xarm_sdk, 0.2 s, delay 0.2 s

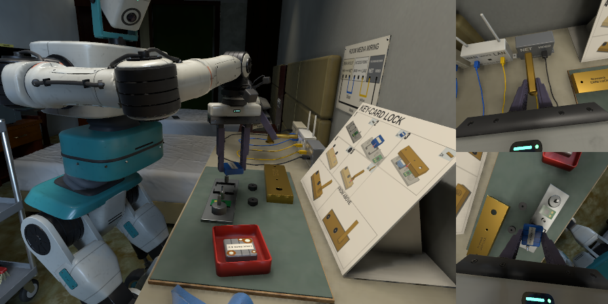R 396 29 95, 0 0 -100, -82 -57 0, 50. L 435 401 104, 55 14 -82, 26 -97 0, 21. Base. Camera 609 -606 344, -32 90 -30, 94 35 4
right.set_servo_cartesian([395.6, 29.2, 95.2, -179.9, -0.3, -55.2])
right.set_gripper_position(333)
left.set_servo_cartesian([434.7, 401.5, 103.7, 179.8, -34.6, 15.1])
left.set_gripper_position(142)
base.move(0.0, 0.0, 0.0)

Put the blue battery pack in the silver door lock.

right.set_servo_cartesian([376.4, 36.5, 86.5, -180.1, 0.0, -71.5])
right.set_gripper_position(273)
left.set_servo_cartesian([434.6, 401.3, 104.3, 179.8, -34.7, 15.1])
left.set_gripper_position(76)
base.move(-0.1, 0.0, 0.0)
